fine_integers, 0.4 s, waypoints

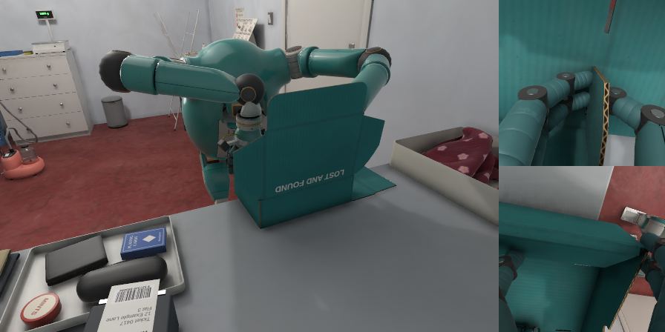R 497 -118 851, -7 -3 -100, -95 -29 7, 117, tips 0 -69 145, 12 66 147, -12 64 147. L 554 108 797, -14 2 -99, -18 98 4, 0, tips 0 18 143, 12 4 144, -12 3 142. Base. Camera 1148 -337 1238, -84 29 -46, 34 94 -4
49738,-11805,85056,24747,-18339,-570,11697,0,-6917,14463,1151,6590,14661,-1152,6390,14697,55366,10753,79665,2686,-29937,-446,0,0,1771,14327,1151,366,14364,-1152,300,14235,0,0,0

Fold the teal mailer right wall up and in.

49303,-12031,82268,22993,-16893,-1290,11241,0,-6510,14566,1152,6622,14664,-1151,6401,14778,55321,10983,77722,2655,-29829,-311,0,0,332,13874,1152,1222,13910,-1151,1042,13985,2,-9,-2
